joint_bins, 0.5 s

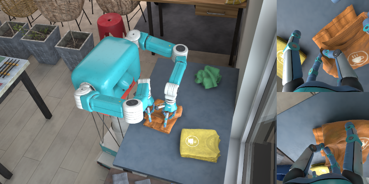R joints 101 26 -92 122 88 -79 80, 296 -53 89, 11 -15 -98, 81 58 0, 0, tips 0 -1 123, 76 0 122, 0 12 122, -75 0 122. L joints 83 22 -73 88 -94 77 -91, 424 -39 90, -2 -20 -98, -99 -12 5, 0, tips 0 8 122, 75 0 122, 0 -2 123, -85 0 117. Torso joints 415. Base. Camera 841 -870 1369, -40 54 -74, 87 48 -12

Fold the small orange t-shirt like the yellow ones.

123 128 111 146 83 131 155 0 128 128 128 128 128 128 128 128 128 128 128 128 125 108 127 86 143 135 103 1 128 128 128 128 128 128 128 128 128 128 128 128 130 128 128 128
